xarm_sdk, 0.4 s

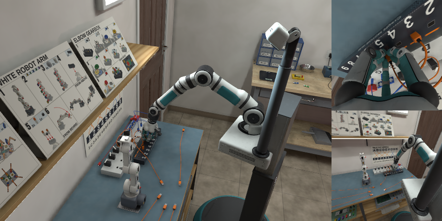R 679 171 72, 17 5 -98, 94 29 18, 15, tips 0 -14 147, 13 -4 147, 12 11 147, -12 11 147, -13 -5 146. Base. Camera -232 1455 1289, 44 -72 -53, -84 -54 5
arm.set_servo_cartesian([679.2, 170.7, 71.9, 169.6, 0.0, 107.1])
arm.set_gripper_position(79)
arm.move_thumb(0.0, -13.7, 146.9)
arm.move_index(13.1, -4.3, 146.9)
arm.move_middle(11.6, 11.0, 147.2)
arm.move_ring(-12.4, 10.7, 147.2)
arm.move_little(-13.1, -4.5, 146.5)
base.move(0.0, 0.0, 0.0)

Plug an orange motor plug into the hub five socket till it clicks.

arm.set_servo_cartesian([671.5, 167.2, 67.3, 174.5, -0.2, 110.6])
arm.set_gripper_position(131)
arm.move_thumb(0.0, -13.6, 146.9)
arm.move_index(13.4, -4.2, 147.1)
arm.move_middle(-28.3, -0.2, 121.2)
arm.move_ring(26.7, 1.4, 123.1)
arm.move_little(-13.3, -4.3, 146.5)
base.move(-0.1, 0.0, 0.0)
